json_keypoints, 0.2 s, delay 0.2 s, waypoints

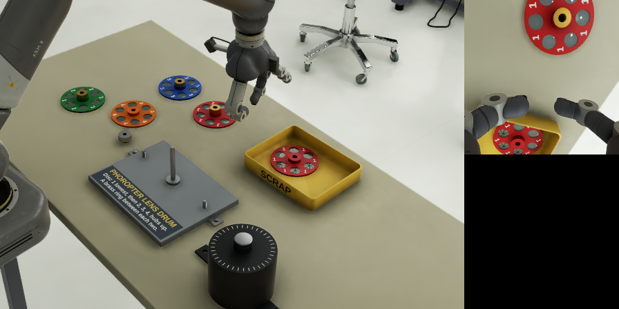R 644 -146 72, 6 2 -100, 97 24 7, 28, tips 0 -27 158, 30 125 157, 0 25 160, -30 124 157. Camera -417 -1040 1043, 59 52 -62, 68 -73 3
{"arm": {"points": [636.5, -147.6, 192.0, 620.8, -151.3, 70.6, 667.7, -140.0, 73.9], "thumb": [0.0, -26.7, 158.0], "index": [30.3, 124.7, 156.8], "middle": [0.0, 24.9, 160.2], "ring": [-30.3, 124.5, 157.2]}}

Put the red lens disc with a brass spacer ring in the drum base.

{"arm": {"points": [640.1, -44.4, 172.1, 622.2, -42.3, 50.9, 671.3, -47.3, 53.6], "thumb": [0.0, -26.4, 158.1], "index": [30.3, 124.5, 157.1], "middle": [0.0, 24.4, 160.3], "ring": [-30.3, 124.2, 157.9]}}
